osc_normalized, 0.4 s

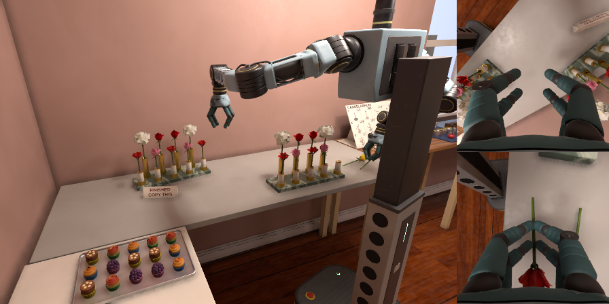R 178 -347 881, 6 32 -95, 99 -10 2, 0, tips 19 -5 131, 19 8 131, -19 11 131, -19 -8 131. L 492 398 1135, 0 0 -100, 81 59 0, 35, tips 18 25 131, 19 -26 131, -19 -25 131, -19 26 131. Base. Camera -483 1040 1442, 77 -53 -35, -58 -81 -3

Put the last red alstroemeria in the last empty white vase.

[0.057, 0.165, 0.098, -0.365, 0.017, 0.258, 1.00, 0.000, -0.003, -0.007, 0.000, 0.000, 0.000, 0.000, 0.000, 0.000, 0.000, 0.000, 0.000, 0.000, 0.002, -0.001, 0.000, 0.000, 0.000, 0.37, 0.000, 0.000, 0.000, 0.000, 0.000, 0.000, 0.000, 0.000, 0.000, 0.000, 0.000, 0.000, 0.000, 0.000, 0.000]
